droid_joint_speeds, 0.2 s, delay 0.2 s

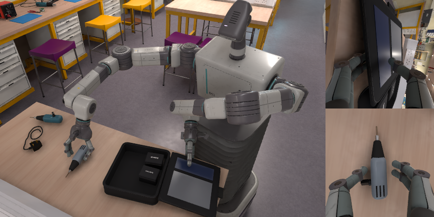R joints 99 53 -90 74 -97 62 -99, 748 -339 851, 40 7 -91, 48 -87 15, 55, tips 0 -37 145, 12 35 147, -12 35 146. L joints 123 -5 -119 111 -108 103 148, 447 48 853, 64 51 -58, 49 30 82, 38, tips 0 28 146, 12 -27 147, -12 -27 147. Torso joints 167. Camera 1038 435 1709, -57 -53 -63, -68 73 1

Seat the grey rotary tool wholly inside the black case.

[-0.05, -0.04, 0.06, -0.17, 0.20, 0.07, -0.16, 0.56, 0.000, 0.000, 0.000, 0.000, 0.000, 0.000, 0.000, 0.000, 0.000, 0.00, 0.00, 0.00, 0.00, 0.00, 0.00, 0.00, 0.68, 0.000, 0.000, 0.000, 0.000, 0.000, 0.000, 0.000, 0.000, 0.000, 0.000]
